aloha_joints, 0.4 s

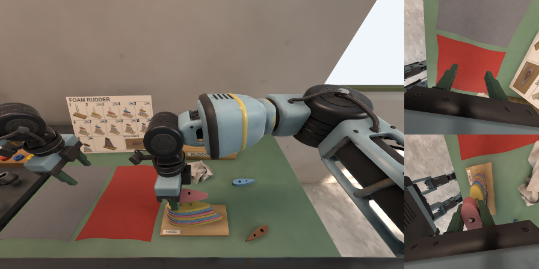R joints 115 2 -94 103 106 -83 8, 307 71 207, -20 0 -98, 98 1 -20, 30. L joints 134 77 -117 117 -87 84 -52, 397 402 196, 1 -1 -100, 100 0 1, 59. Torso joints 464. Base. Head 0 43. Camera 158 0 587, 73 0 -68, 0 -100 0
[2.331, 1.348, -2.046, 2.044, -1.515, 1.468, -0.903, 0.54, 2.003, 0.042, -1.636, 1.799, 1.853, -1.453, 0.146, 0.27, 0.464, 0.000, 0.000, 0.000, -0.001, 0.752]

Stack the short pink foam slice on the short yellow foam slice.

[2.333, 1.347, -2.044, 2.043, -1.514, 1.470, -0.904, 0.54, 1.996, 0.042, -1.647, 1.793, 1.845, -1.451, 0.148, 0.49, 0.463, 0.000, 0.000, 0.000, -0.001, 0.749]
